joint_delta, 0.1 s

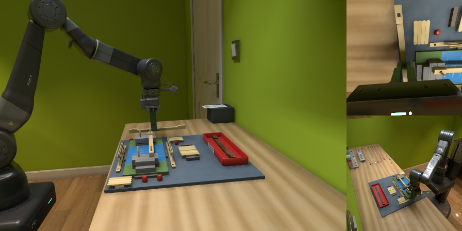R joints -27 34 79 0 67 25, 546 177 906, 0 0 -100, 3 -100 0, 12. Torso joints 348. Base. Camera 529 -765 1148, 10 97 -21, 99 -11 -4

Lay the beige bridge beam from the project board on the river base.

R516469492500540404488 B500500500
